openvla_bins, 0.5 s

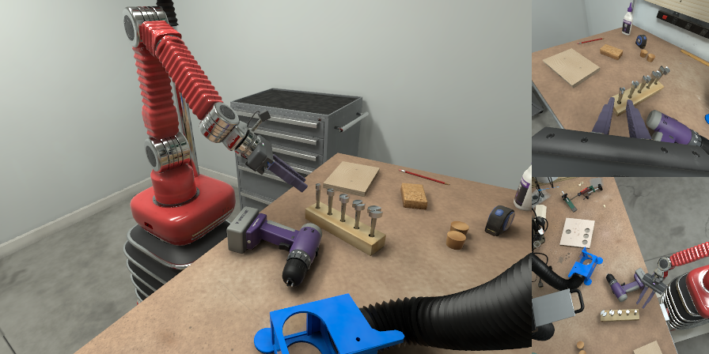R 96 17 860, 78 56 29, 2 43 -90, 28. Camera 524, -5 -89 -45

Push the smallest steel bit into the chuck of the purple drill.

161 154 141 128 128 128 56
